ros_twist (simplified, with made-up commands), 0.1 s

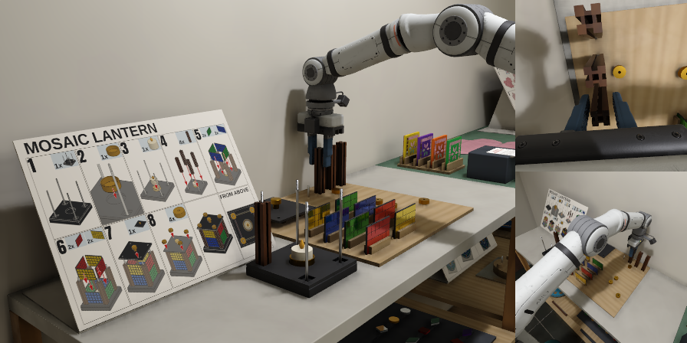R 782 -144 92, 0 0 -100, -99 15 0, 32. Camera 119 1107 423, 55 -80 -24, -83 -56 -2

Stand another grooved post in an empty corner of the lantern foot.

twist: {linear: {x: 0.000, y: 0.000, z: 0.000}, angular: {x: 0.00, y: 0.00, z: 0.00}}
gripper: {position: 0.009}
